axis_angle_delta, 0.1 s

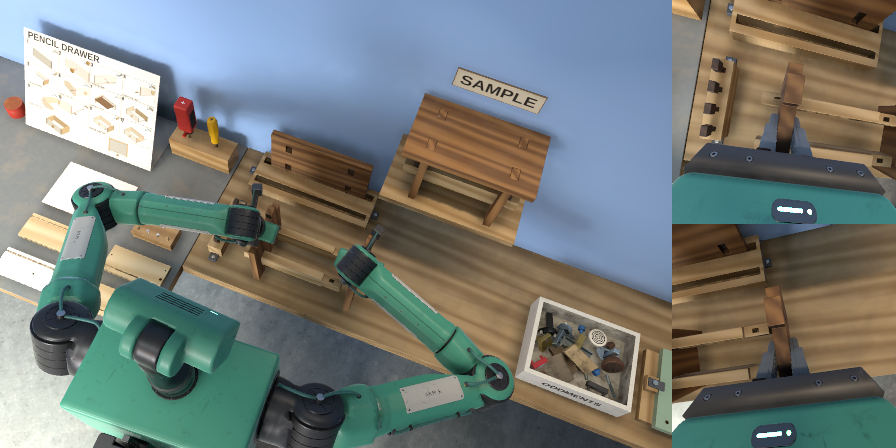R 521 -248 166, 45 -3 -89, -6 -100 1, 18. L 543 19 135, 42 -9 -90, -6 -100 7, 18. Base. Camera -134 -253 1541, 48 6 -88, 29 -95 9

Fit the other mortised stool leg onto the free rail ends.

right position: 0.0 0.0 -1.9; gripper: 0.0
left position: 0.0 0.0 -0.3; rotation: -0.95 0.30 0.00 0.7; gripper: 0.0
base: 0.0 0.0 0.0
